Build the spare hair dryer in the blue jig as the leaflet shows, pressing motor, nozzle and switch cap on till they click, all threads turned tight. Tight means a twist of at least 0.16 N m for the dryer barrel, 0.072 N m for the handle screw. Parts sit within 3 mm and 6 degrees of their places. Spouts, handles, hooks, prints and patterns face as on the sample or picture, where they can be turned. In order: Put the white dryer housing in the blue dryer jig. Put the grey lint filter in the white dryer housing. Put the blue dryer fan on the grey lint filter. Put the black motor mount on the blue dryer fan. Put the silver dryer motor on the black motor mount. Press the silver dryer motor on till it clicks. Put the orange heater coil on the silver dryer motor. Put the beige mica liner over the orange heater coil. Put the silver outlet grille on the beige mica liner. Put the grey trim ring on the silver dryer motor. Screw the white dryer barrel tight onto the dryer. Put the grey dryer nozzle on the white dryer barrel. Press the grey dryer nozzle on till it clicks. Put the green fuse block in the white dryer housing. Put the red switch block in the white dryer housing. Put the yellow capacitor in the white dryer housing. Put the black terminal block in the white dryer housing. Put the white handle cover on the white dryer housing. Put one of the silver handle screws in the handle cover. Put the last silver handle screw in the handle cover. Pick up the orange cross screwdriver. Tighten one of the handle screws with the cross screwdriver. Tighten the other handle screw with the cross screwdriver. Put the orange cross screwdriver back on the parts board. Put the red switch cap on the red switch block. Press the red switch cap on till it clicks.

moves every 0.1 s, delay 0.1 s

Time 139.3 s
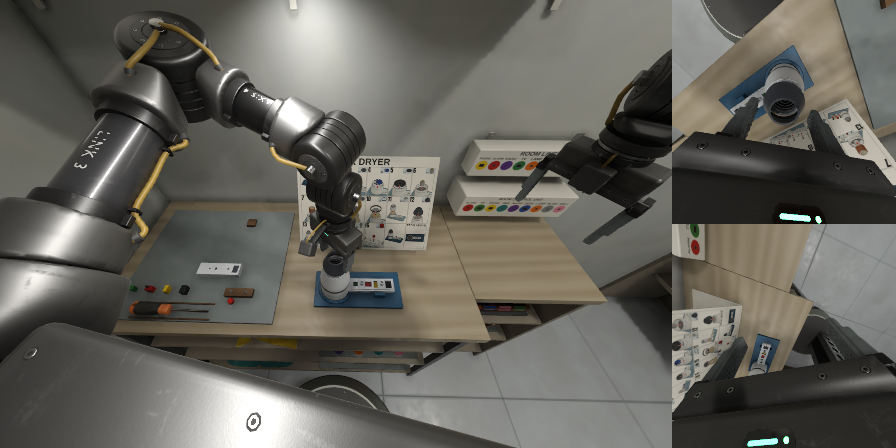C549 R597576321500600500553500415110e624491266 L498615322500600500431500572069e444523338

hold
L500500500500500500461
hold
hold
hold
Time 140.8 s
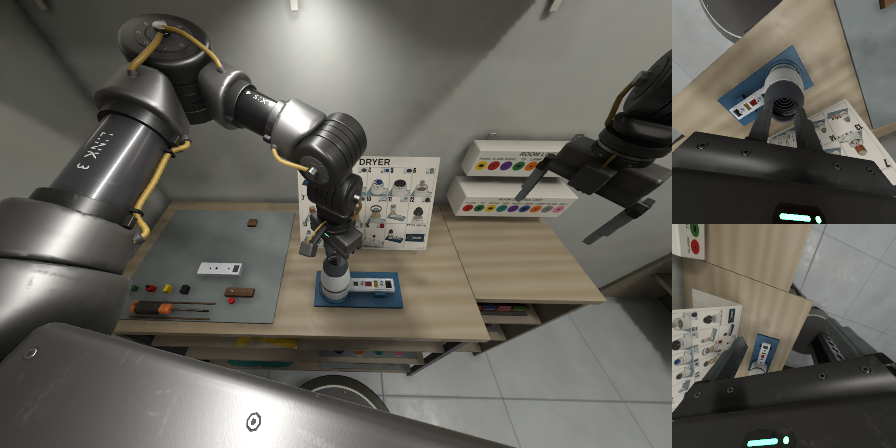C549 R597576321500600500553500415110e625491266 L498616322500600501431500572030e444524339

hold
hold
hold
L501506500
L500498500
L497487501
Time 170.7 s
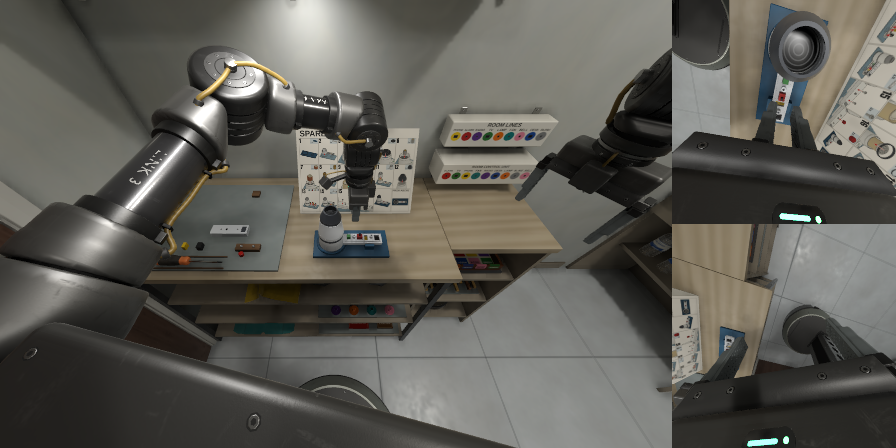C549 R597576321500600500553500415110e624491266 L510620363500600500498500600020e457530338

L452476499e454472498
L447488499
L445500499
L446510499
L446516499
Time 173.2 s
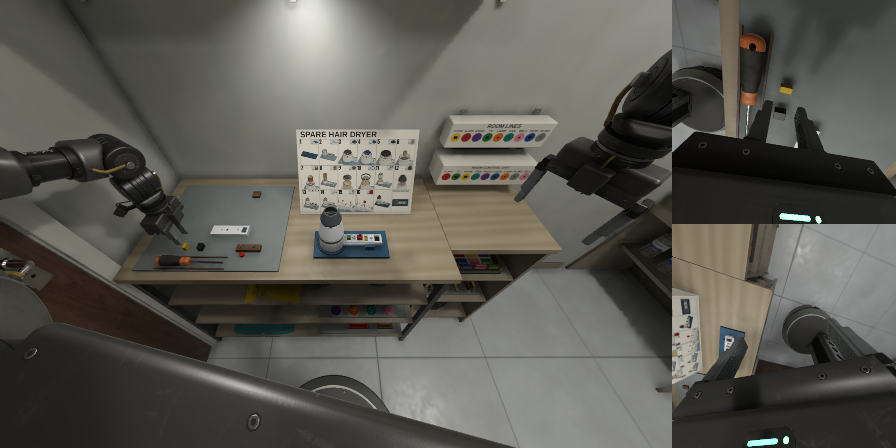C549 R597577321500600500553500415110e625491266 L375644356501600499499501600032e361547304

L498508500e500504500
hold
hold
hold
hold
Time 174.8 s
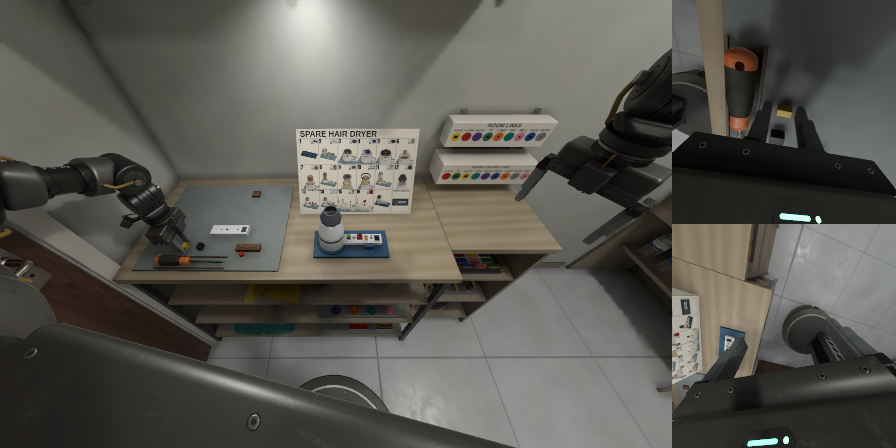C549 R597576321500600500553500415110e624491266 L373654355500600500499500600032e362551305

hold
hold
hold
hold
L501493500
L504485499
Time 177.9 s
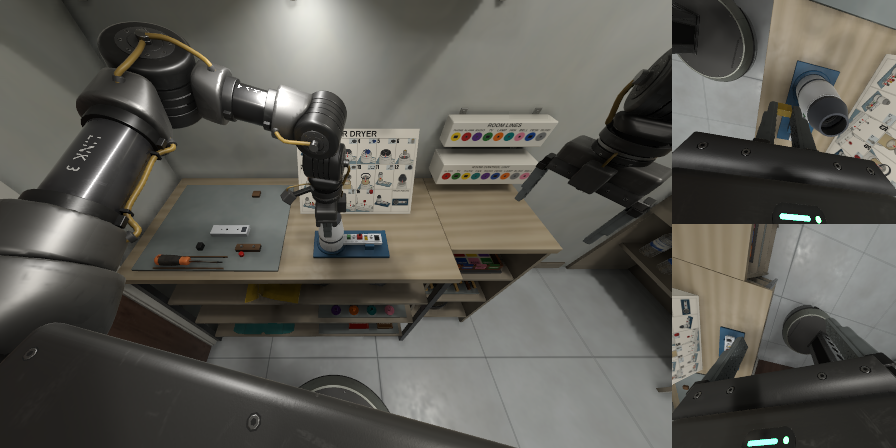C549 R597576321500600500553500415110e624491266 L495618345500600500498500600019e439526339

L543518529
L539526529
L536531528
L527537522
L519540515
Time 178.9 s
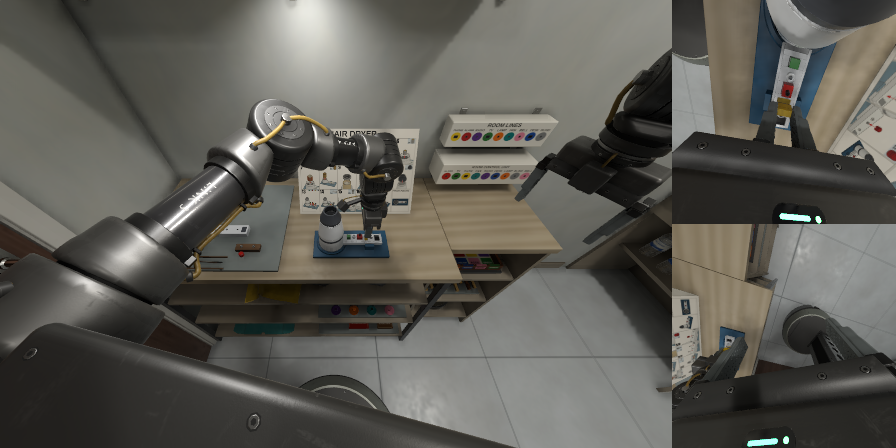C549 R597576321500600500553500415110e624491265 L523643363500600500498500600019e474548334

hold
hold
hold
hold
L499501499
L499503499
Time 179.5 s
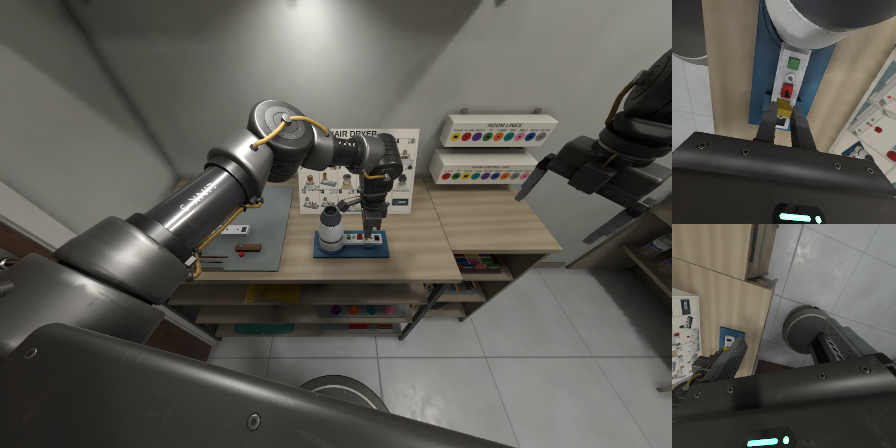C549 R597576321500600500553500415110e624491266 L523643363500600500498500600019e474548335

L500504499
L500505500
L500506500
L500506500
L500506500
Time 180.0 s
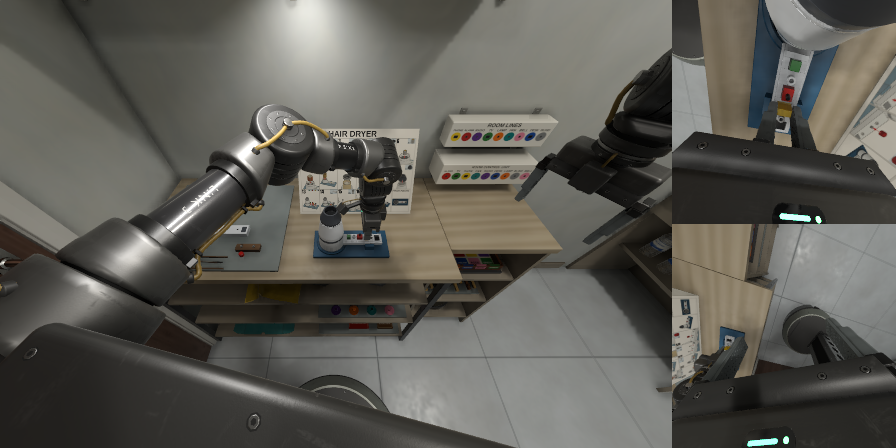C549 R597576321500600500553500415110e624491266 L522646363500600500498500600019e474550335

L500506500
L500506500
L500504500
hold
hold
L500501500500500500510
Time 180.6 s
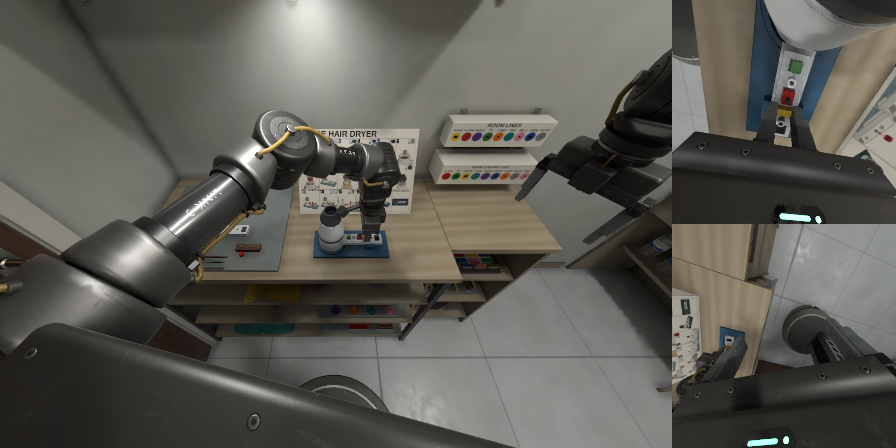C549 R597576321500600500553500415110e624491266 L523648363500600500498500600019e475552334

L500501500500500500507
hold
hold
L499495500
L499488499
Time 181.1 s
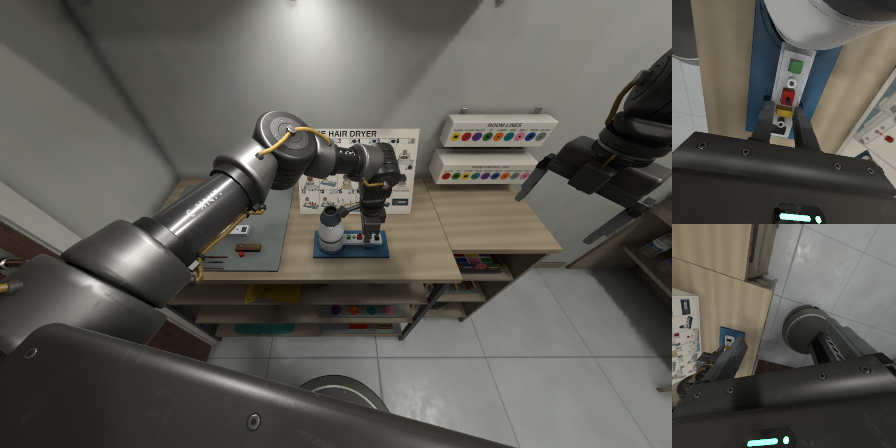C549 R597576321500600500553500415110e624491265 L523649363500600500498500600026e475552334

L498475500
L495461500
L489452500
L481450499
L472453499499500500508
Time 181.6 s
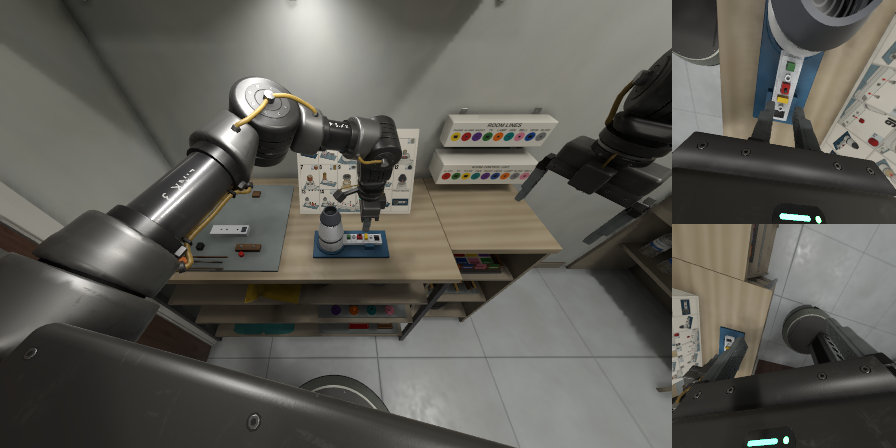C549 R597576321500600500553500415110e624491266 L519631363500600500498500600026e469541336

L464458500
L458465500e457469503
L452473499e454472501
L448482499
L446493499500499501500
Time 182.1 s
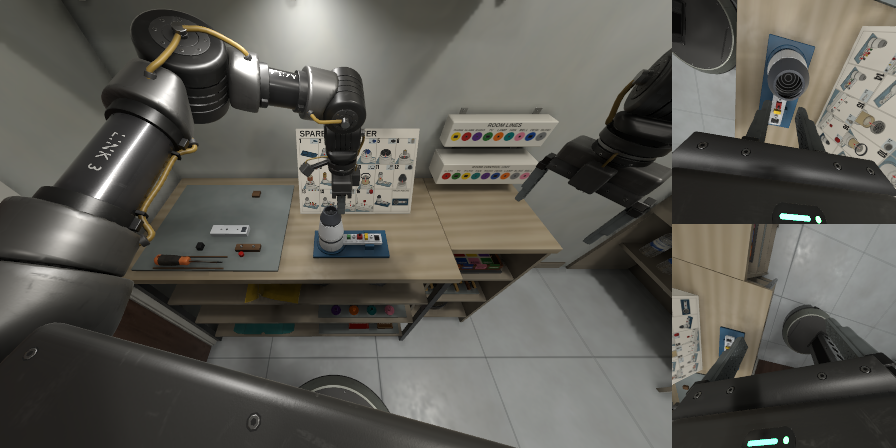C549 R597576321500600500553500415110e624491266 L498612362501600500498500600034e448523337

L444503499
L444510499
L445514498
L446515498
L445515497
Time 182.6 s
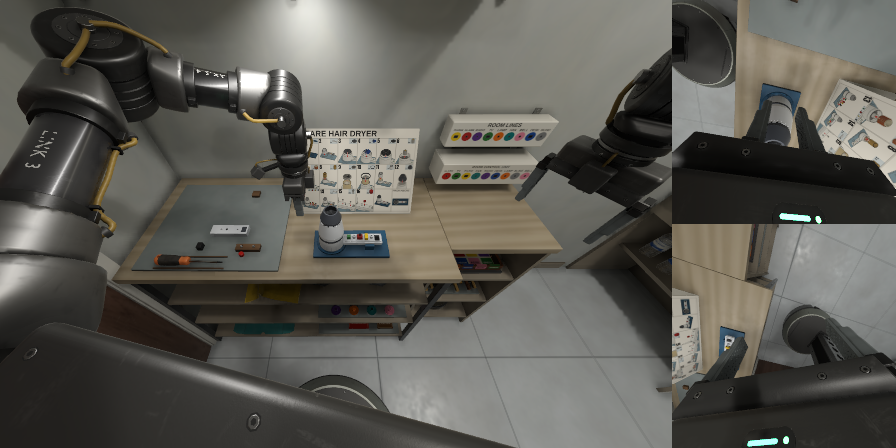C549 R597576321500600500553500415110e624491265 L470615361500600500497500600034e421523336

L446514497
L445513497500499500500
L446513497
L445513497
L446514498
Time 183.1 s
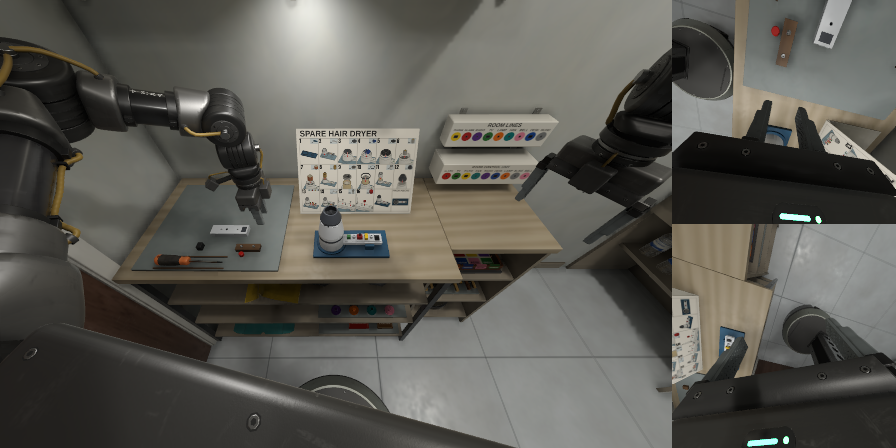C549 R597576321500600500553500415110e624491265 L441623359500600500496500600034e396528330

L447514498
L447514497
L446514497
L446516497
L447517497
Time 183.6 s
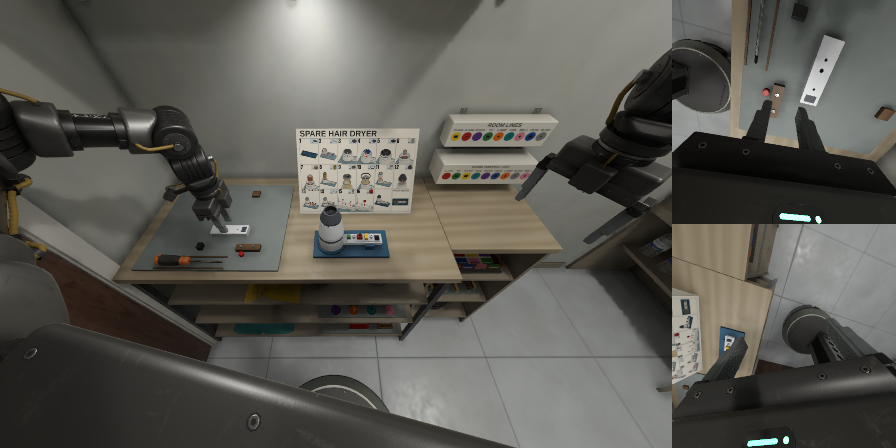C549 R597576321500600500553500415110e624491265 L413630358500600500496500600034e376535318

L448519498e474518478
L451524498e477522480
L456529497
L468528498
L483524499
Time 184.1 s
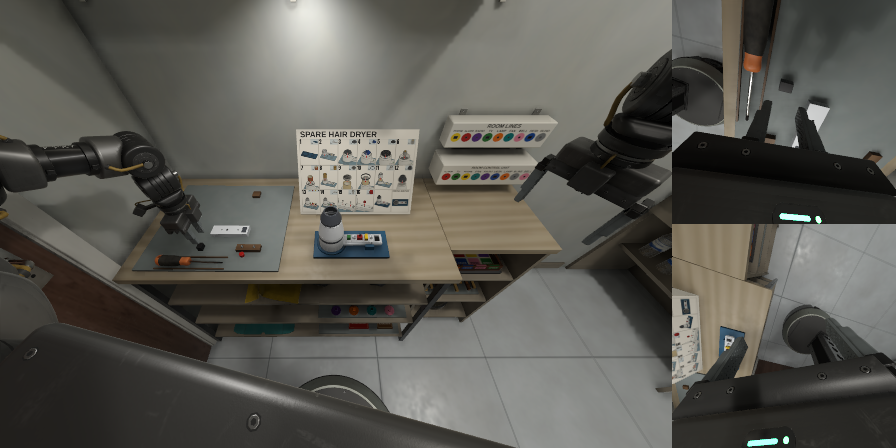C549 R597577321500600500553500415110e625491266 L388643356500600500496500600034e365545308

L495515500
L499507500
hold
hold
hold
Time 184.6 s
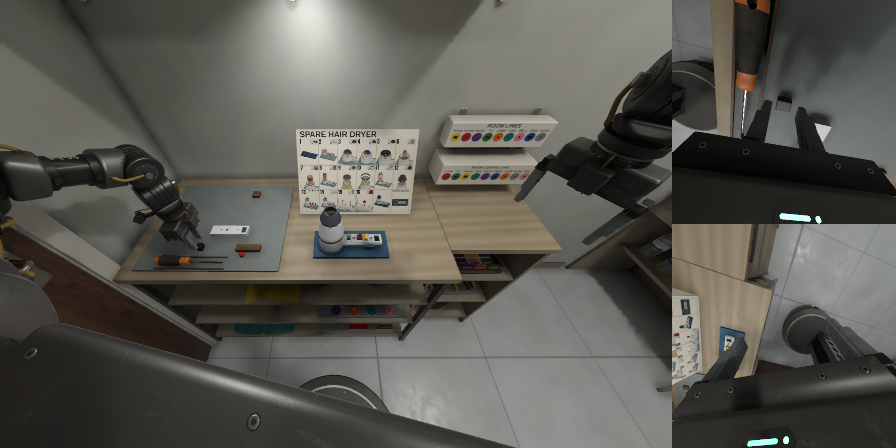C549 R597577321500600500553500415110e624491266 L385649356500600500496500600034e364548307

L501504500
L502508500500501500500
L501511500
L500511500500501500500
L500508500
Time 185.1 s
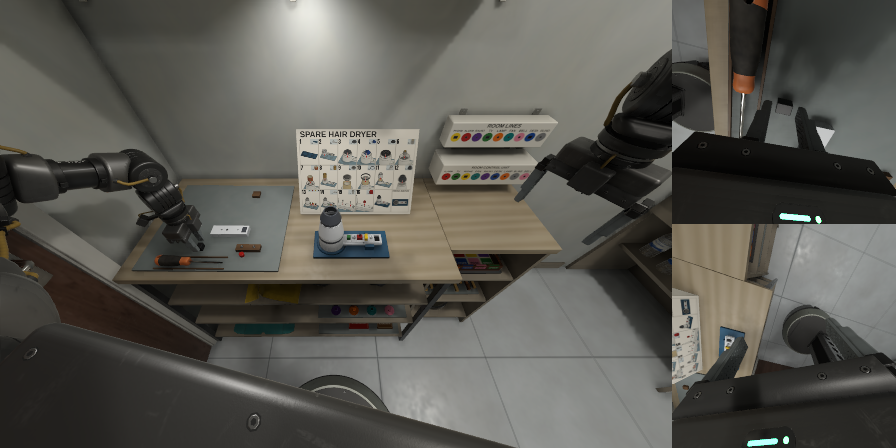C549 R597577321500600500553500415110e624491266 L385652356500600500497500600034e364549308

L500504500e499507500
hold
hold
hold
L500500500500500500483
L500501500
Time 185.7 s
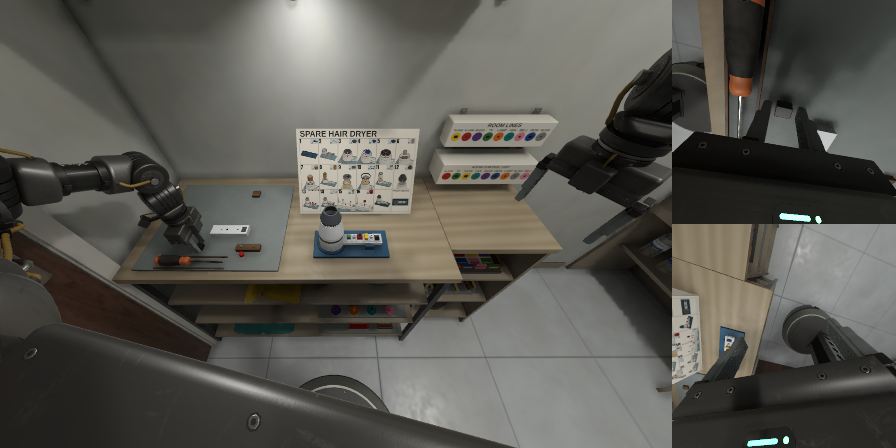C549 R597576321500600500553500415110e624491266 L385653356500600500498500600034e365551308

hold
hold
hold
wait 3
L501492499
L505484499
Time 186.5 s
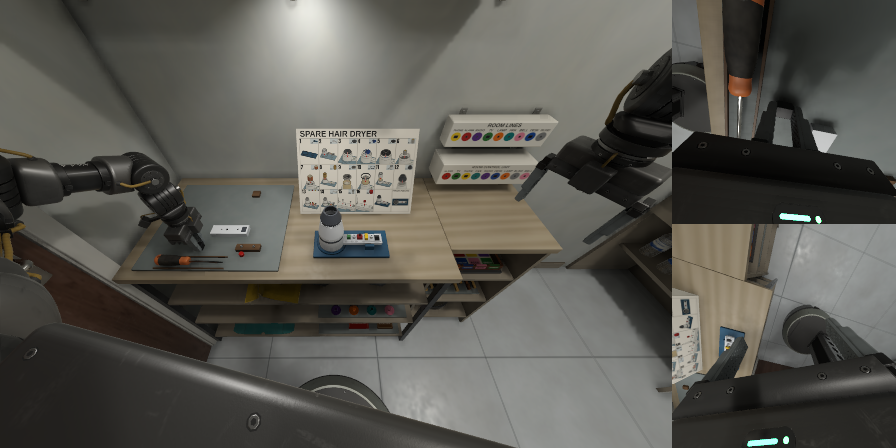C549 R597576321500600500553500415110e624491266 L385654356500600500498500600021e365551308

L516477497
L529474494
L541476492
L549481491
L554484491
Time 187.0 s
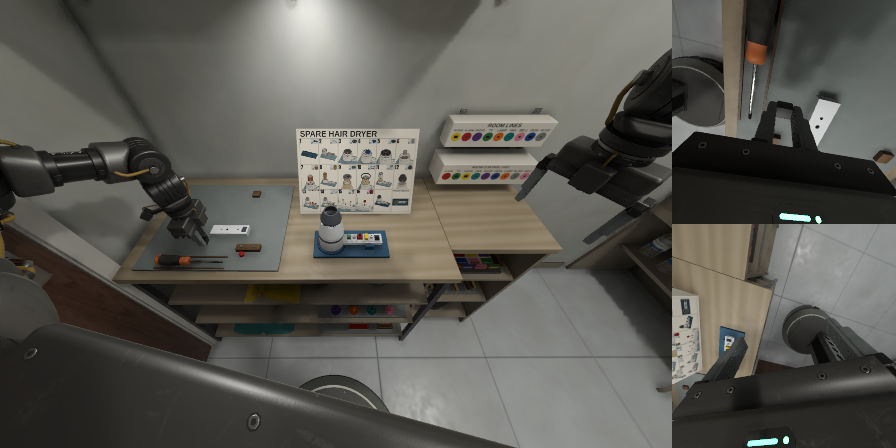C549 R597576321500600500553500415110e624491266 L396643354500600500498500600021e365547309

L553487490e524492522
L554489490e528492524
L554490490e529492524
L555491490e533494525
L556491490e536494525
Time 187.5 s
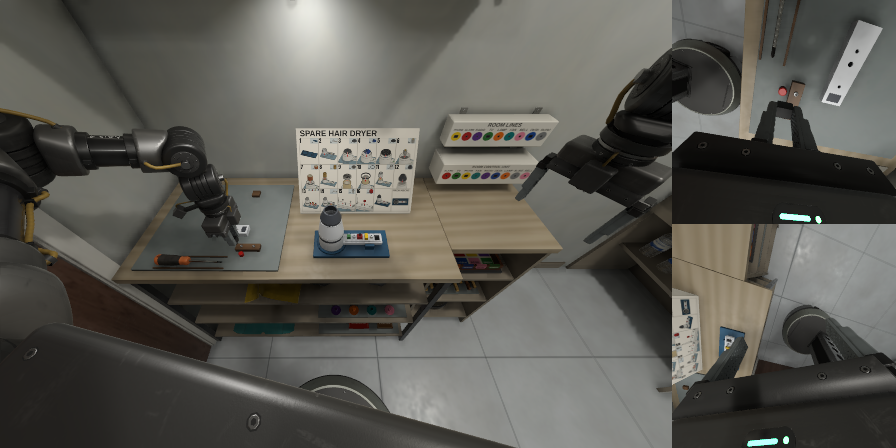C549 R597576321500600500553500415110e624491265 L424636349500600500498500600021e377542320

L554492491e540494524
L554492492e545488523
L556492492e551485522
L556492492e551487519
L555493492
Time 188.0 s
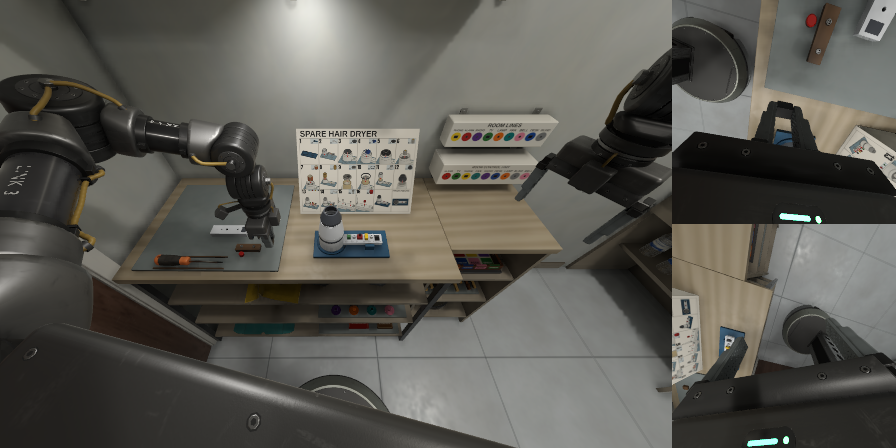C549 R597576321500600500553500415110e624491266 L453632345500600500498500600021e400538333

L555493494
L555493496
L555494497
L555494500
L555495504
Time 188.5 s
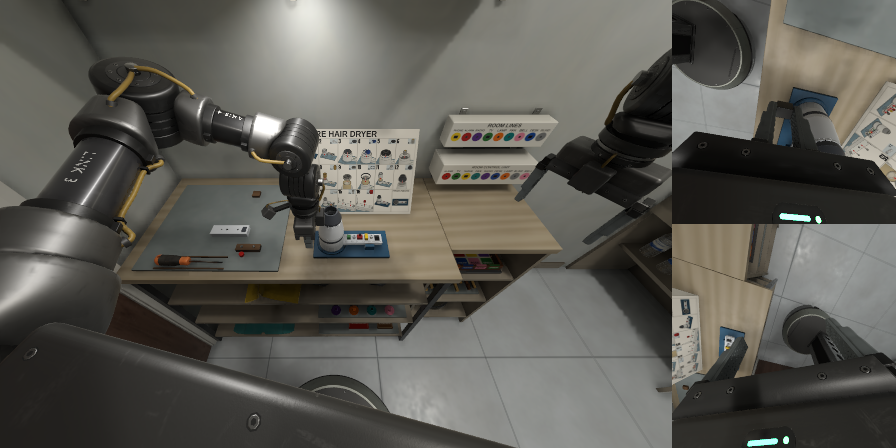C549 R597576321500600500553500415110e624491266 L482628343500600500498500600021e427535340

L554496509e554496497
L553499514e552500495
L551502522e553503492
L548507526e551509490
L546512529
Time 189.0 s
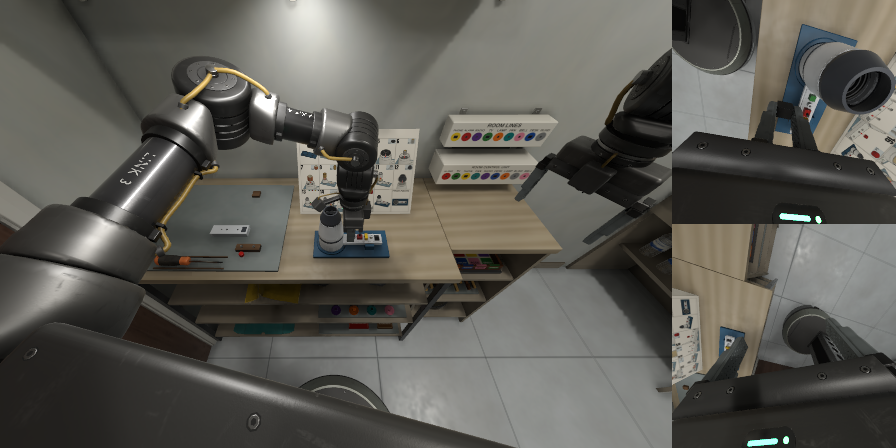C549 R597576321500600500553500415110e624491266 L510627349499600499498501600021e455535339

L542518529
L534525524
L525528518
L514526511
L504522505
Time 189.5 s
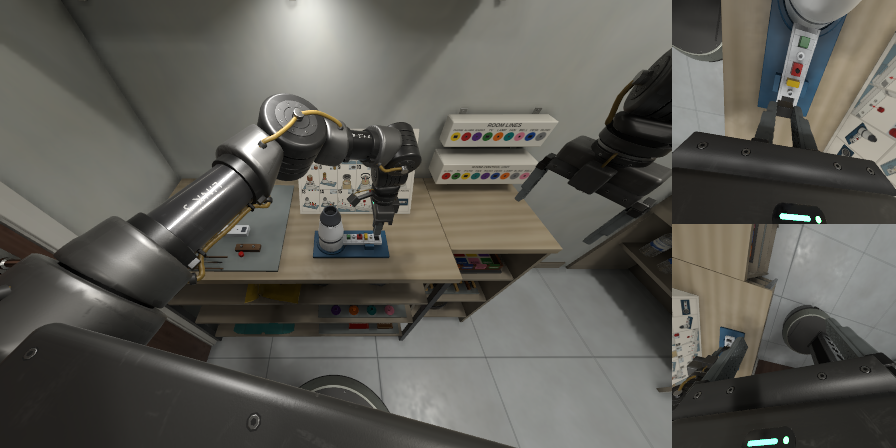C549 R597576321500600500553500415110e624491266 L530637362500600499498501600021e481546331

L499513502
hold
hold
L499500499
hold
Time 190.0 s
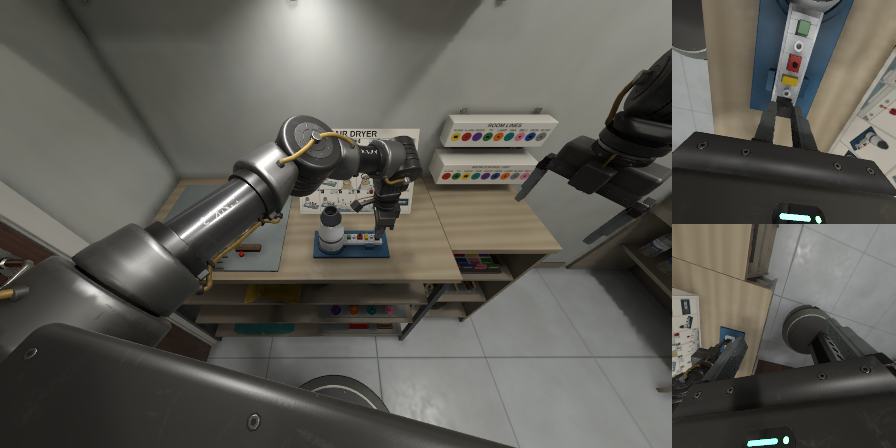C549 R597576321500600500553500415110e624491266 L532643363500600500498500600021e485551329

hold
hold
hold
L500502500
L500505500
L500506500
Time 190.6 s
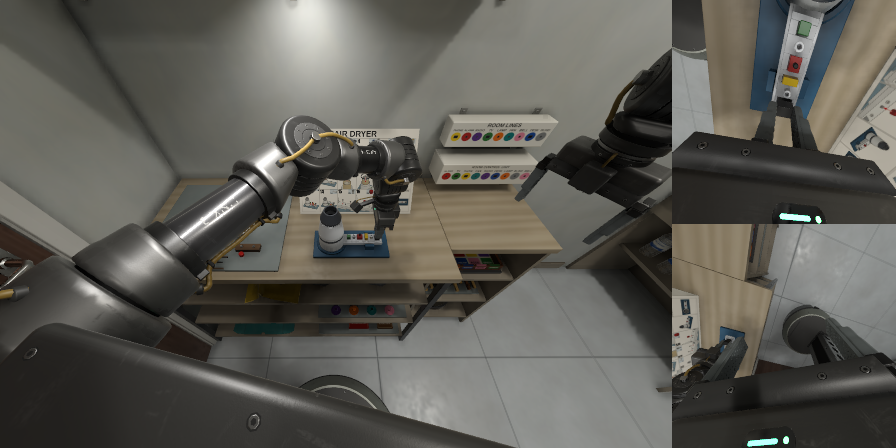C549 R597576321500600500553500415110e624491266 L532644363500600500498500600021e485552329

L499506500
L499506500
L500506500
L500505500
L500505499
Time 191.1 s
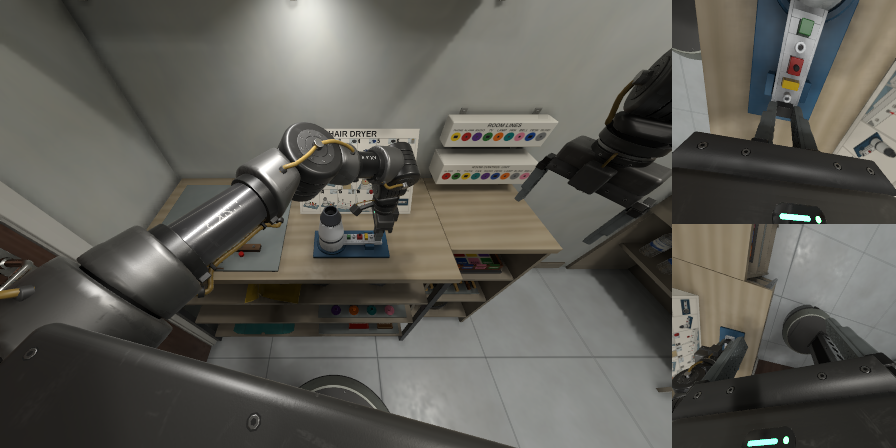C549 R597576321500600500553500415110e624491266 L532647363500600500498500600021e485554329

L500504500
L500504500
hold
hold
L500501501
hold
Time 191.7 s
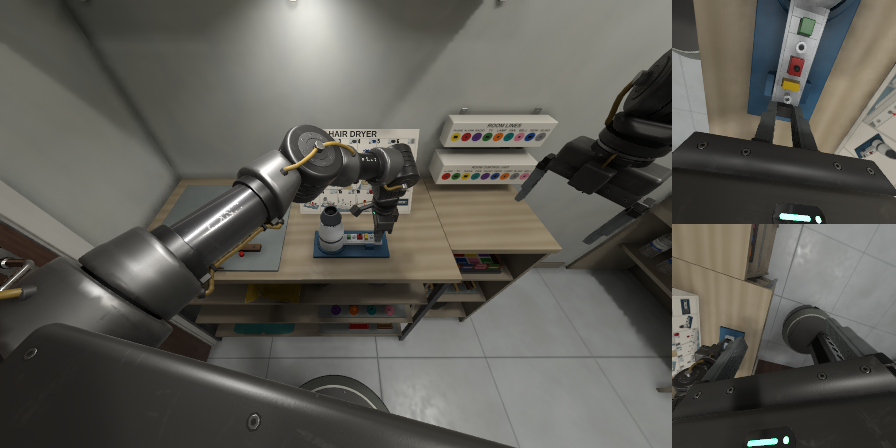C549 R597576321500600500553500415110e624491266 L532648364500600500498500600021e485555329

hold
hold
L500500500
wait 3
L500500500500500500510
L500500500500500500507
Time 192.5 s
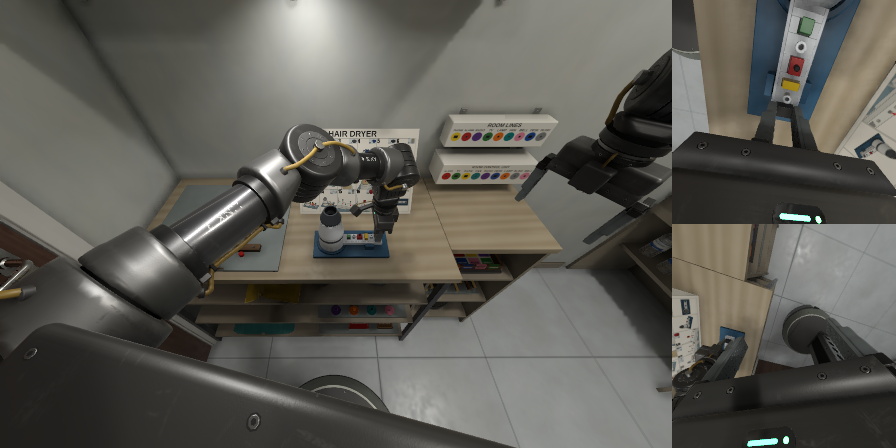C549 R597576321500600500553500415110e624491266 L532648363500600500498500600021e485555329

hold
hold
hold
L500496500
L499490499
L495481503
